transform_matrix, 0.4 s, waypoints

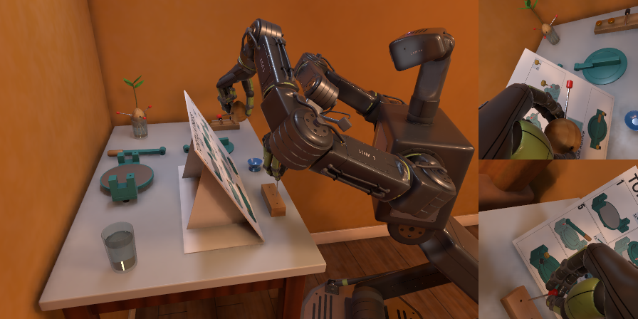R 357 167 126, 12 -12 -99, 66 76 -1, 1, tips 14 38 124, 24 55 125, 6 52 125, -10 41 59, -21 40 53. L 492 55 244, -8 -2 -100, -93 36 7, 42, tips 15 -16 124, 23 -73 126, 7 -73 126, -10 -42 56, -22 -42 51. Base. Camera 272 882 547, 22 -85 -47, -97 -26 0
right matrix: -0.746 0.655 0.122 0.357 0.645 0.755 -0.116 0.167 -0.168 -0.008 -0.986 0.126; gripper: 0.001; thumb: 0.014 0.038 0.124; index: 0.024 0.055 0.125; middle: 0.006 0.052 0.125; ring: -0.010 0.041 0.059; little: -0.021 0.040 0.053
left matrix: -0.361 -0.929 -0.083 0.492 -0.931 0.363 -0.017 0.055 0.046 0.071 -0.996 0.244; gripper: 0.042; thumb: 0.015 -0.016 0.124; index: 0.023 -0.073 0.126; middle: 0.007 -0.073 0.126; ring: -0.010 -0.042 0.056; little: -0.022 -0.042 0.051
base: 0.000 0.000 0.000

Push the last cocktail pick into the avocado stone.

right matrix: -0.745 0.648 0.157 0.359 0.638 0.761 -0.115 0.167 -0.194 0.014 -0.981 0.135; gripper: 0.000; thumb: 0.015 0.045 0.122; index: 0.022 0.048 0.124; middle: 0.006 0.049 0.124; little: -0.021 0.041 0.053
left matrix: -0.360 -0.930 -0.079 0.493 -0.932 0.362 -0.022 0.058 0.049 0.065 -0.997 0.246; gripper: 0.027; thumb: 0.016 -0.029 0.122; index: 0.023 -0.066 0.125; middle: 0.006 -0.066 0.124; ring: -0.010 -0.041 0.058; little: -0.021 -0.042 0.051
